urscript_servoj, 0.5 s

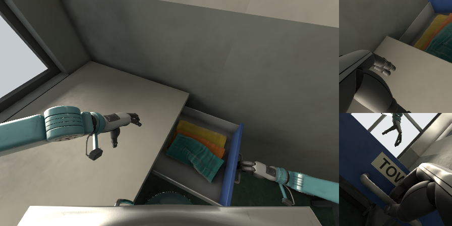R joints 25 58 -84 54 16 74 21, 301 -333 648, 28 60 -75, 31 68 66, 2, tips 15 35 124, 21 51 124, 4 53 124. L joints 54 63 -68 139 40 -61 38, 380 162 853, 0 0 -100, -78 63 0, 96, tips 15 12 123, 22 -105 124, 4 -106 125. Torso joints 263. Base. Head 0 55. Camera 158 -1 1307, 57 0 -82, 0 -100 0
servoj([0.4448, 1.0072, -1.4740, 0.9451, 0.2770, 1.2912, 0.3676]) # right
rq_move(251) # right
set_thumb([0.015, 0.035, 0.124]) # right
set_index([0.021, 0.051, 0.124]) # right
set_middle([0.004, 0.053, 0.124]) # right
servoj([0.9384, 1.0993, -1.1950, 2.4291, 0.7038, -1.0654, 0.6703]) # left
rq_move(0) # left
set_thumb([0.015, 0.012, 0.123]) # left
set_index([0.022, -0.105, 0.124]) # left
set_middle([0.004, -0.106, 0.125]) # left
set_torso([0.263])
set_base([0.000, 0.000, 0.0000])
set_head([0.0014, 0.9586])

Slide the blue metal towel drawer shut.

servoj([0.4773, 0.9950, -1.4553, 1.1114, 0.2695, 1.1103, 0.3637]) # right
rq_move(255) # right
set_thumb([0.017, 0.055, 0.117]) # right
set_index([0.020, 0.040, 0.120]) # right
set_middle([0.005, 0.050, 0.122]) # right
servoj([0.9371, 1.1014, -1.1952, 2.4287, 0.7035, -1.0621, 0.6695]) # left
set_thumb([0.015, 0.013, 0.123]) # left
set_index([0.022, -0.106, 0.125]) # left
set_base([0.000, 0.000, 0.0004])
set_head([0.0032, 0.9568])
